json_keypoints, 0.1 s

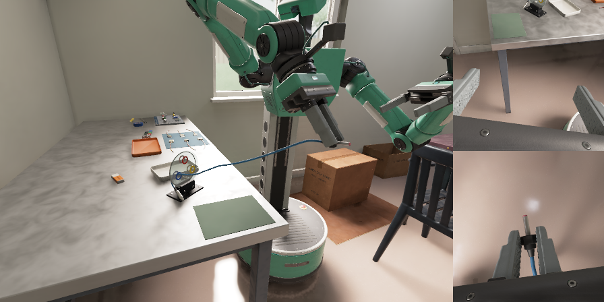R 764 -274 241, 53 33 -78, 54 -84 1, 18. L 571 59 253, -6 -88 -47, -99 11 -9, 110. Camera 1099 -515 349, -93 14 -34, 15 99 1
{"right": {"points": [700.0, -313.9, 334.8, 753.1, -258.2, 240.8, 773.9, -290.2, 241.3]}, "left": {"points": [578.1, 164.6, 309.4, 506.7, 66.1, 247.5, 635.3, 51.4, 258.9]}}

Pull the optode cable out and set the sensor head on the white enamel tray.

{"right": {"points": [710.1, -297.2, 344.1, 771.5, -250.8, 251.5, 781.6, -268.0, 251.8]}, "left": {"points": [578.1, 164.3, 309.4, 506.8, 65.8, 247.5, 635.4, 51.1, 259.0]}}
